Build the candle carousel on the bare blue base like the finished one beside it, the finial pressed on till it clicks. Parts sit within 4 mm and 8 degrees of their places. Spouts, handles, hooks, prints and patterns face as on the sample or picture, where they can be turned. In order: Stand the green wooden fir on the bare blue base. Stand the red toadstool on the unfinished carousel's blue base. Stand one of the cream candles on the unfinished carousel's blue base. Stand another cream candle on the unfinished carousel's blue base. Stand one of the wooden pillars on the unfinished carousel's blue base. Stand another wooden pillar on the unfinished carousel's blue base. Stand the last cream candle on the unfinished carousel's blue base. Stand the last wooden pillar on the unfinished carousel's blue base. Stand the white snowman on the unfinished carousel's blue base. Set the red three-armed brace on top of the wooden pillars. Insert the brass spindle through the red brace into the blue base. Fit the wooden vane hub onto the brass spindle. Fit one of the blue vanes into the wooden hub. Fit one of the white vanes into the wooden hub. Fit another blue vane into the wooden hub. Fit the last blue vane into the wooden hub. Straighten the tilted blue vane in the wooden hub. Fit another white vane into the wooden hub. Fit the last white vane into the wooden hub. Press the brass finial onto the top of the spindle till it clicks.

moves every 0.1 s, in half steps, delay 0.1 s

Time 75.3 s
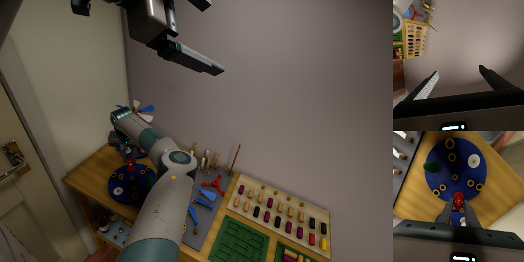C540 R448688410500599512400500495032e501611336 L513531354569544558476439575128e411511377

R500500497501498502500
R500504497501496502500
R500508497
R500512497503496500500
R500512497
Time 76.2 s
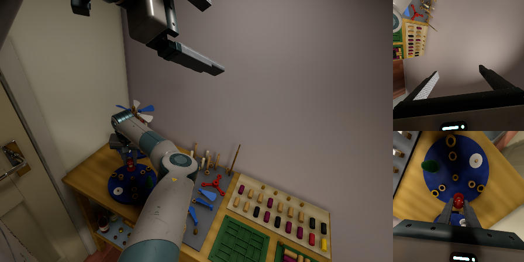C540 R448692410499599513400500492032e502613335 L513531354569544558476439575128e411511377

R500512497
R500510497
R500498497
hold
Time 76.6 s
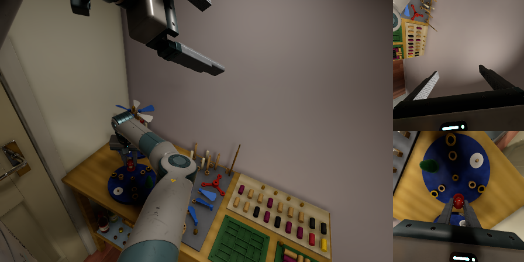C540 R448693410499599513400500492032e501614335 L513531354569544558476439575128e411511377

hold
hold
hold
hold
R500498497500500500513
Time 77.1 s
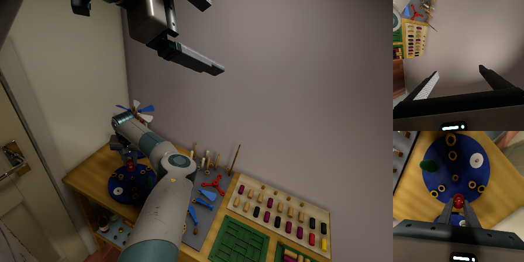C540 R448693410499599513400500492032e501614335 L513531355569544558476439575128e411511378

hold
hold
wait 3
R500494497
R500480497
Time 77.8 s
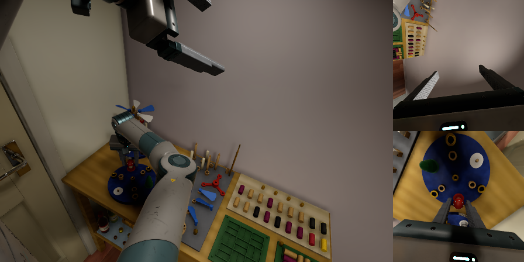C540 R448693410499599512400500492045e501614335 L513531354569544558476439575128e411511377

R500462497
R504436499
R511420501502502499500
R535422508503508500500
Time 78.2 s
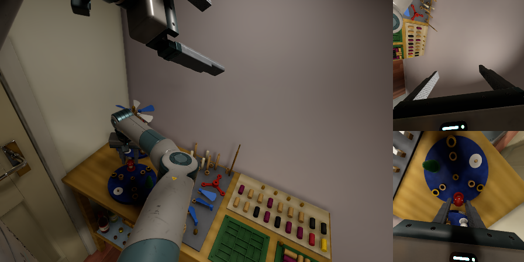C540 R448689410499599512400500492045e502612336 L513531355569544558476439575128e411511377

R561434515506514501500
R594456524508520501500
R618470531511526501500
R633480537513528500500
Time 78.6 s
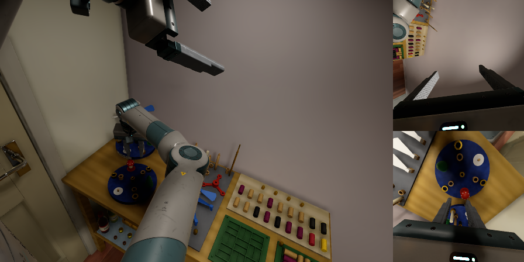C540 R456678413500599515400500498045e509605336 L512531354569544558476439575128e411511378

R638484538514530499500
R639486539516530497500
R641488538515532496500e558502476
R641488538515532496500
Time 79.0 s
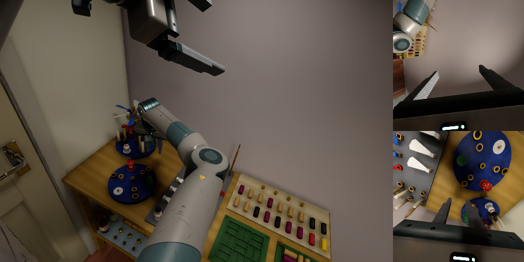C540 R477676419503598522401500514045e521603332 L513531355569544558476439575128e411511378

R641488538513532497500
R644488538515532496500
R638490538513530494500
R623502532512526496500
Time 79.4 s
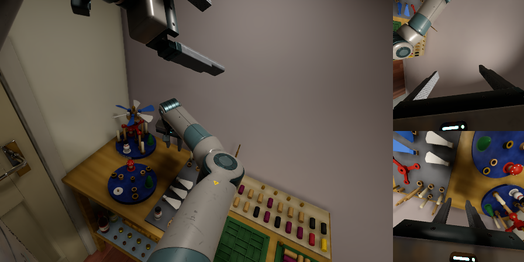C540 R499674425509596528405500531045e529603329 L513531354569544558476439575128e411511378

R601516526509520495500
R569530516506514498500
R539534507
R517526502
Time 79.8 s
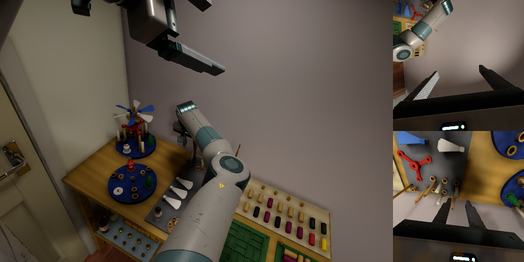C540 R516676430514594531409500542045e531604328 L513531354569544558476439575128e411511377

hold
R502504499502500499500
hold
hold
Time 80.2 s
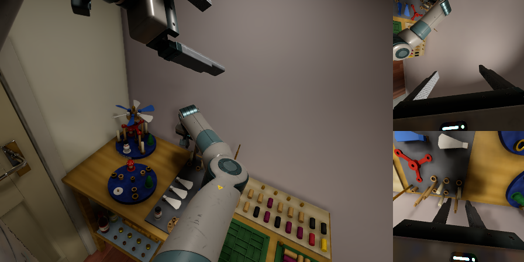C540 R518680431515594532410500543045e531606328 L513531354569544558476439575128e411511377

R499506496502500499483
R499514496
R499526496
R499534496
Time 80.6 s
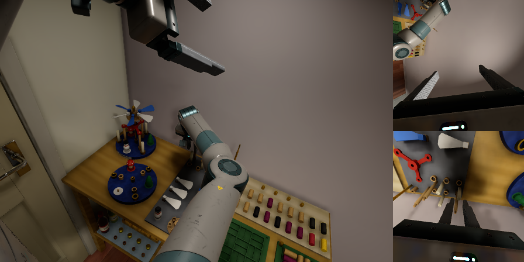C540 R519681431515593532410500543028e531606328 L513531354569544558476439575128e411511377

R497538497
R499536498
R500530497
R500522497
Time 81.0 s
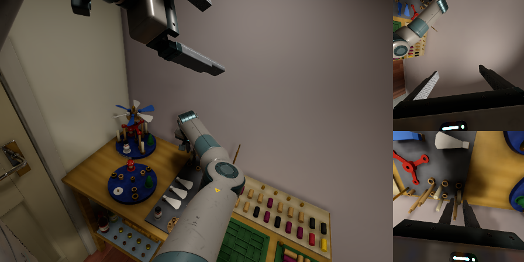C540 R518687431515593532410500543028e529609328 L513531354569544558476439575128e411511377

R500512497
hold
hold
hold
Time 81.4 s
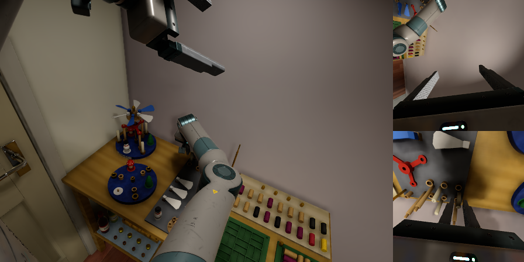C540 R518690431515593532410500543028e528611328 L513531354569544558476439575128e411511377

hold
hold
hold
R500496497499500498473
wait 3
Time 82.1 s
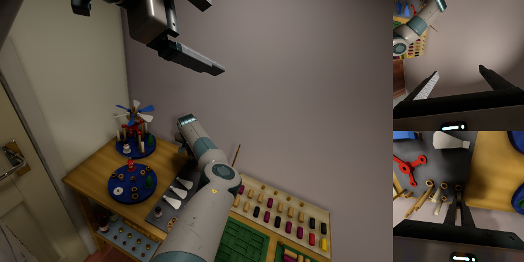C540 R518690431516593532410500543013e528611328 L513531354569544558476439575128e411511377

R500498497
hold
R499490496
R497474497
R488458492
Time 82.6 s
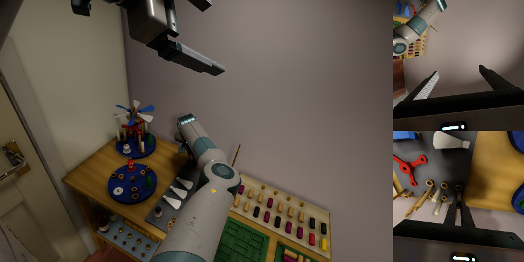C540 R518689431516593532410501543013e528611328 L513531354569544558476439575128e411511377

R469446484
R442448470
R415456458
R395466449e503496497
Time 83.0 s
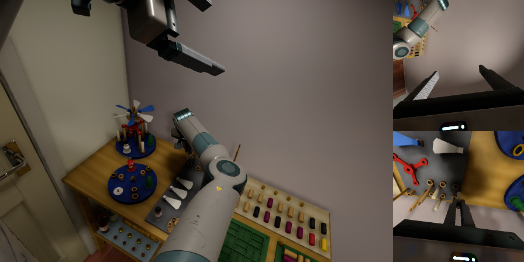C540 R513682429516593532410501543013e530607328 L513531354569544558476439575128e411511377

R381474445
R374480442
R373480441
R374482440
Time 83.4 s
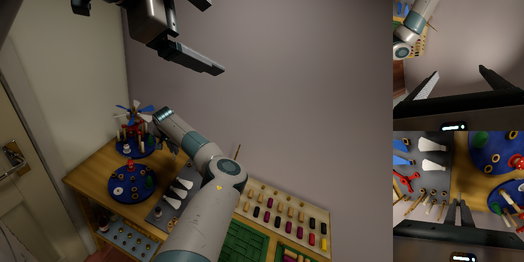C540 R495678421516593532410501543013e530606328 L513531354569544558476439575128e411511378

R378482441
R388492447
R405508456
R432524467
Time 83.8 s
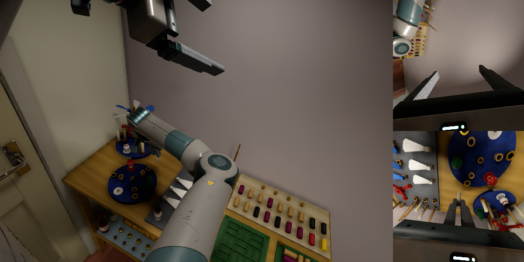C540 R476676412516593532410501543013e525606330 L513531354569544558476439575128e411511378

R460532479
R481530489
R492518493
hold
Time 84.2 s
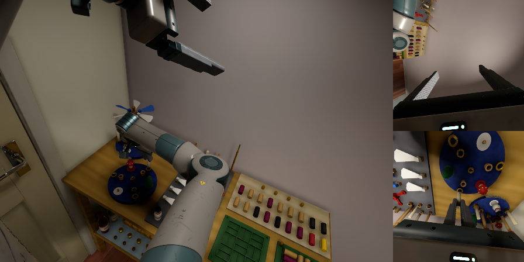C540 R469681409516593532410501543013e521608331 L513531355569544558476439575128e411511378

hold
hold
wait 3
R500500497501500502500
R500504497
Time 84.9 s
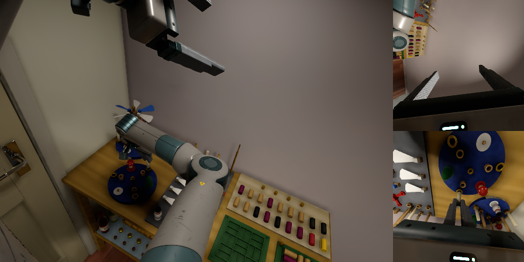C540 R469682409516593532410501543013e521609331 L513531354569544558476439575128e411511378

R500508497
R500510497501500502500
R500510497
R500512497
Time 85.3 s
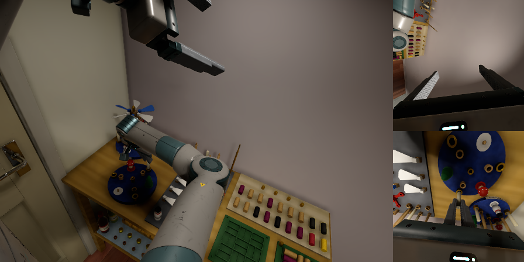C540 R469683409515593532410500543013e521610331 L513531354569544558476439575128e411511378

R500512497
R500512497
R499512496
R500514497
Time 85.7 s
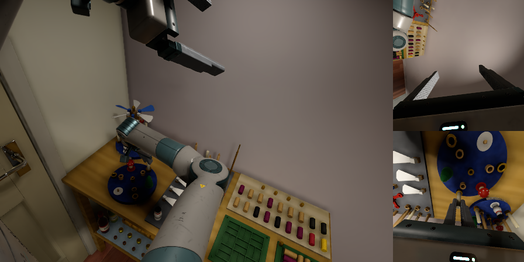C540 R469685409515593533410500544013e521611331 L513531354569544558476439575128e411511378

R500516497
R499518496
R499518496
R499518496
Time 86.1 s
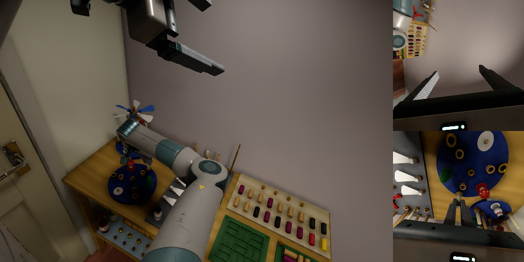C540 R469686409515593533410499544013e521612330 L513531354569544558476439575128e411511378

R499520496
R499520496
R499522496
R500498497500500500500
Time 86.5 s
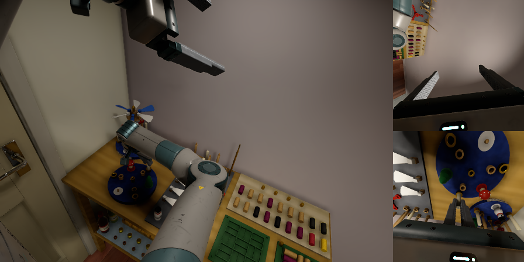C540 R469687409516593533410500544013e521612330 L513531354569544558476439575128e411511378

R500498497498500501500
hold
hold
hold
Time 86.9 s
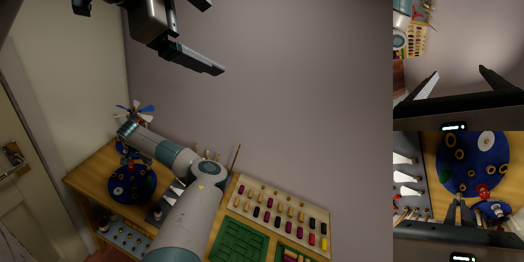C540 R469687409515593533410500544013e521612330 L513531355569544558476439575128e411511378

hold
R499498496500500500514
R500498497
hold
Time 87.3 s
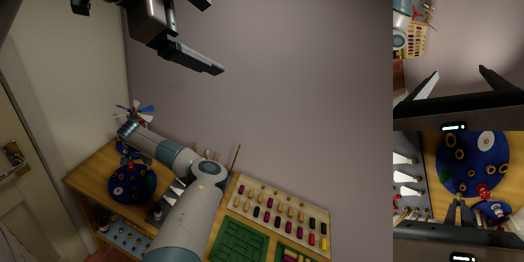C540 R469687409515593533410499544013e521612330 L513531354569544558476439575128e411511378

hold
hold
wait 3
R500494497
R500482497
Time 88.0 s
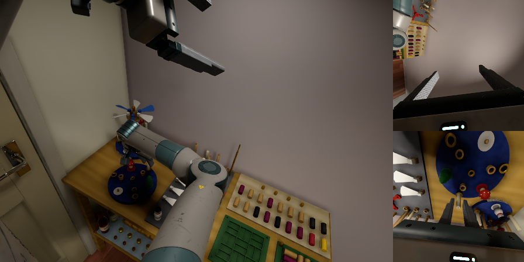C540 R469687409515593533410500544027e521612330 L513531354569544558476439575128e411511378

R500462497
R504438499
R514420502500498500500
R536422510500496500500
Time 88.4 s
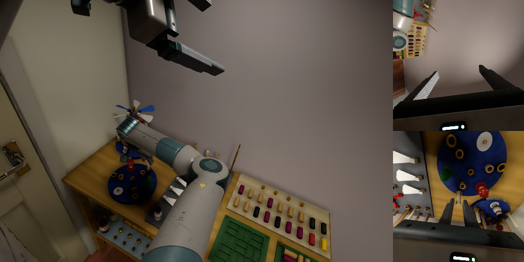C540 R469683409515593533410499544027e522610331 L513531355569544558476439575128e411511378

R565436520502494499500
R598458532503490497500
R622474540506488498500
R636486544506486498500e569496465
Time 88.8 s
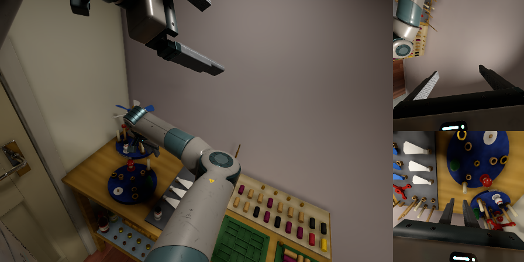C540 R477673412515593534409500541027e527603330 L512531354569544558476439575128e411511378

R642488545506484498500
R643490547506484498500
R643490547507484497500
R646490547507484497500
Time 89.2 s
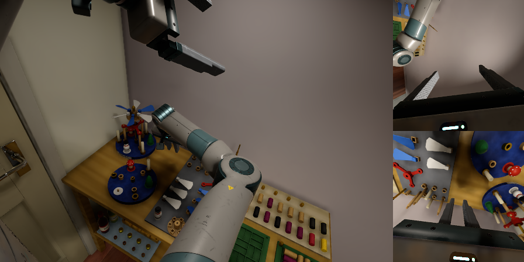C540 R499671420513592537406500533027e538601325 L513531354569544558476439575128e411511378

R646492547507484497500
R643496547507484499500
R633508544507486499500
R613526538507488499500
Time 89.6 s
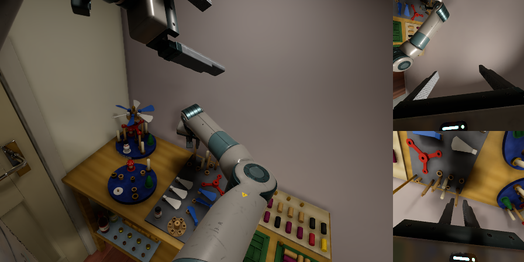C540 R521670428510591541403500525027e545601320 L513531354569544558476439575128e411511378

R587544528506490498500
R554550516
R528546506
R511528501
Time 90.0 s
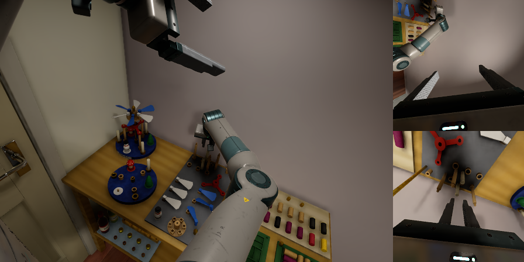C540 R537676433508589544402499519027e545604319 L513531354569544558476439575128e411510377

hold
R500504497
hold
hold
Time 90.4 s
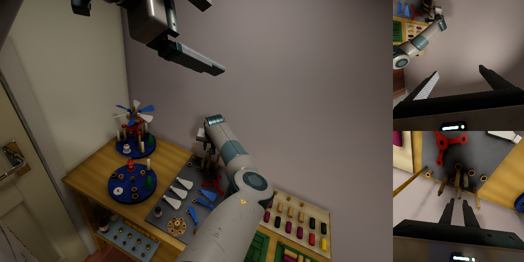C540 R538679433508589545402500518027e544607319 L513531354569544558476439575128e411510377

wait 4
R497498497
hold
hold
R497504497502500499500
R496512495
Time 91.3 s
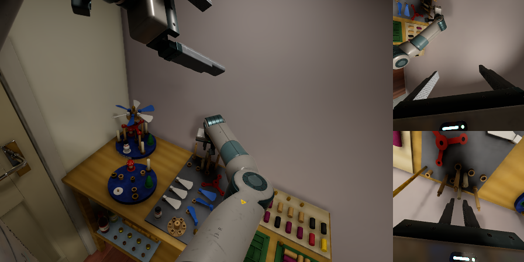C540 R538680433508589545402500518027e544607319 L513531354569544558476439575128e411511378

R496524495
R499534496
R500538497
R500538497
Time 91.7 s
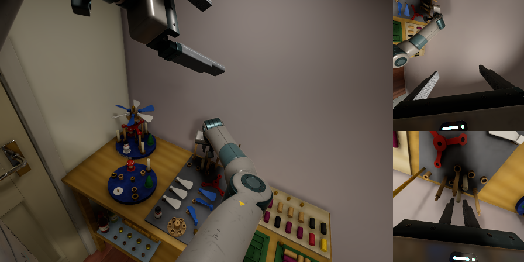C540 R538684433509589545402500518027e544609319 L513531354569544558476439575128e411511378

R497530497
R497522497
hold
hold
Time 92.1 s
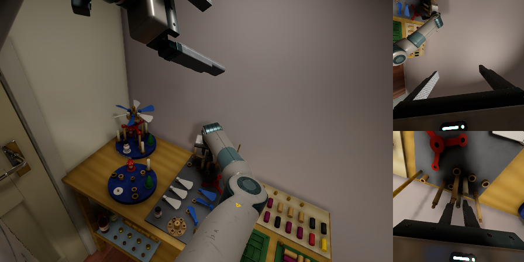C540 R538689433509589545402500518027e542612319 L513531354569544558476439575128e411511378

hold
hold
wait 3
R500498497502500499473
hold
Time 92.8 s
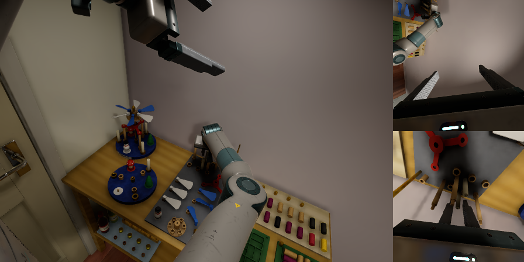C540 R538689433509589545402500518027e542612319 L513531354569544558476439575128e411511378

R499498496
hold
hold
hold
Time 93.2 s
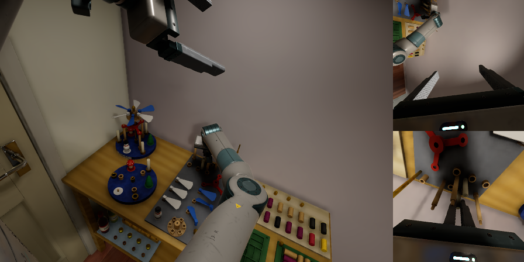C540 R538689433509588546402501518013e542612319 L513531354569544558476439575128e411511378

R500492497
R500482497
R499470498
R497462497
R492452491500502500500
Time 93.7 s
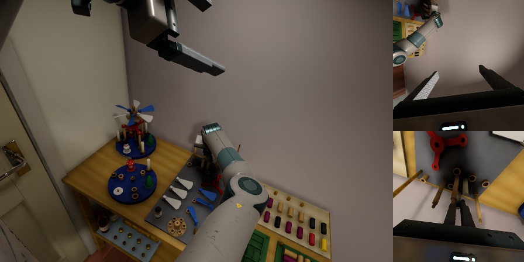C540 R538688433509588546402501518013e543611319 L513531354569544558476439575128e411511378

R483440483
R464434468500504500500
R439436449498506501500e534476478
R415448430498508501500e534480478
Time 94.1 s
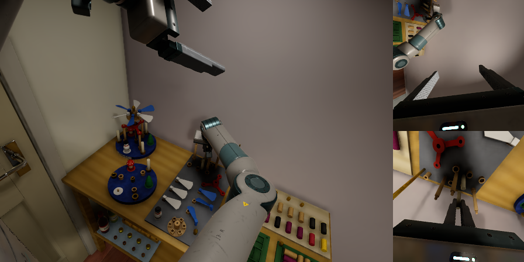C540 R536680431510588546402501520013e547606318 L513531354569544558476439575128e411511378

R399464417498510501500e528490480
R390474409500510500500
R387480404500512500500
R384484404500512500500
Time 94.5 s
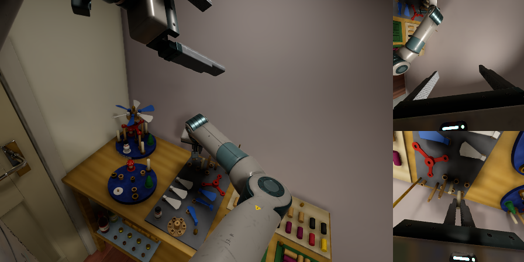C540 R521673420512588545403500524013e552604314 L513531354569544558476439575128e411511378

R384484404498512501500
R382484402498512501500
R382484402498510501500
R382486402498510501500
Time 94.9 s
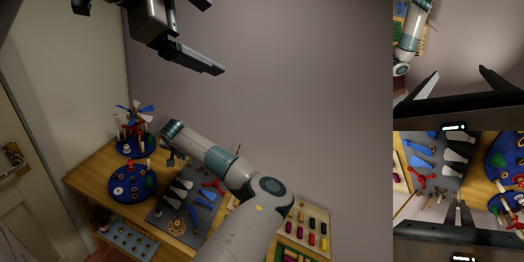C540 R503670405514588545405500530013e552603314 L513531354569544558476439575128e411511378

R381486403498510501500e457516530
R382488402500512500500
R381490403500512500500
R386500407499512498500
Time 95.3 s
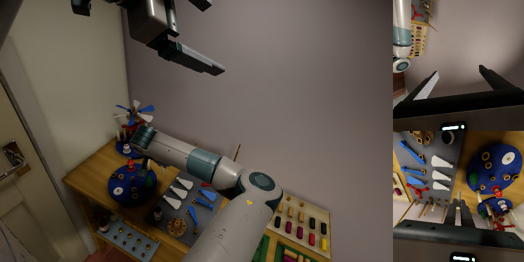C540 R485668390516588544407500536013e547604318 L513531354569544558476439575128e411511378

R393514412499512498500
R407534423498510501500
R427556438498508501500
R452564456e458558505
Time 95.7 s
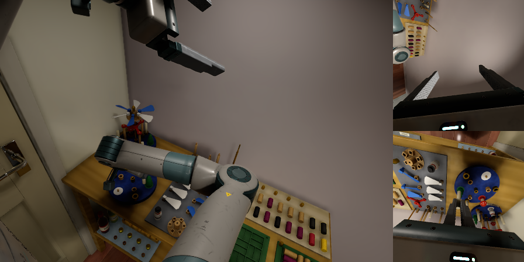C540 R468670377520588542409500542013e536608324 L513531354569544558476439575128e411511378

R471562474
R489546486
R495528494
hold
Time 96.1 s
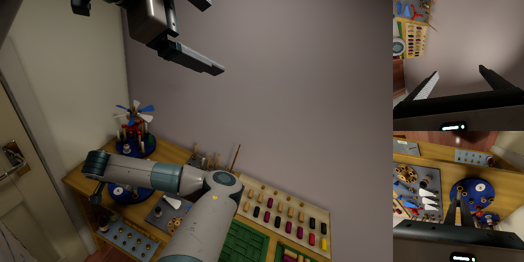C540 R462680372520589541410500544013e530616325 L513531354569544558476439575128e411511378

hold
hold
hold
hold
hold
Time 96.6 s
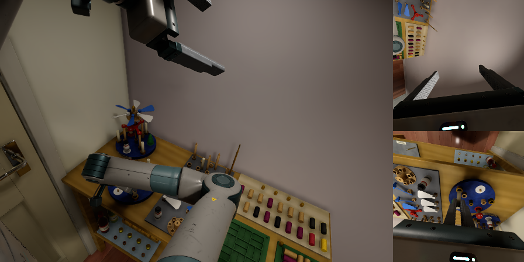C540 R462682372520589541410500544013e530617325 L513531354569544558476439575128e411511378

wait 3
R502498499
hold
hold
R500500497
R499504496
R499510496
R500512497
R500514497
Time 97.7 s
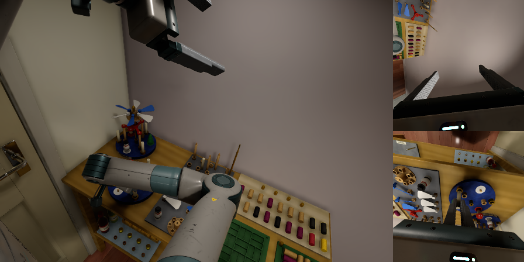C540 R462682371520589541410500544013e530618325 L513531354569544558476439575128e411511378

R500512497
R500514497
R500514497
R500516497
